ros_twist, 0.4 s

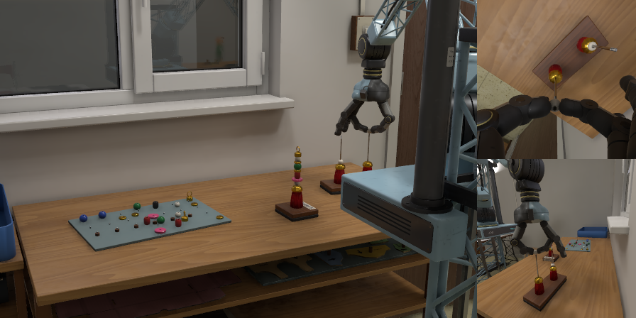R 745 -253 191, 0 1 -100, 81 58 1, 9, tips 0 -19 158, 30 94 176, 0 13 160, -30 95 176. Base. Camera -875 940 629, 88 -39 -26, -41 -91 0

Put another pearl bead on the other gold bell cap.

twist: {linear: {x: 0.001, y: -0.003, z: -0.021}, angular: {x: 0.00, y: 0.00, z: 0.00}}
gripper: {position: 0.000}
thumb: {thumb_x: 0.000, thumb_y: 0.000, thumb_z: 0.000}
index: {index_x: 0.000, index_y: 0.000, index_z: 0.000}
middle: {middle_x: 0.000, middle_y: 0.000, middle_z: 0.000}
ring: {ring_x: 0.000, ring_y: 0.000, ring_z: 0.000}
cmd_vel: {linear: {x: 0.000, y: 0.000}, angular: {z: 0.000}}
